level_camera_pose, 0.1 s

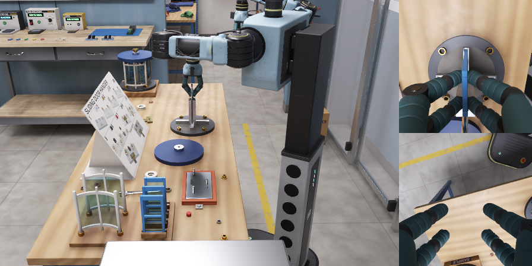R 196 433 1954, -2 100 0, -26 -1 -96, 40, tips 19 -28 131, 19 28 131, -19 28 131, -19 -29 131. L -34 604 1661, -2 100 0, 100 2 -5, 0, tips 19 7 131, 19 -9 131, -19 -8 131, -19 8 131. Base. Camera 755, 0 44 90, 100 1 0
R549608738498600500474499404040t500500500i500500500m500500500r500500500 L491651665498600500600502495000t500500500i500500500m500500500r500500500 B500500500

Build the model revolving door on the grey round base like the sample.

Ri500501500m500501500 L492652666498600500600502495000t500481490i500530480m500529481r500472481
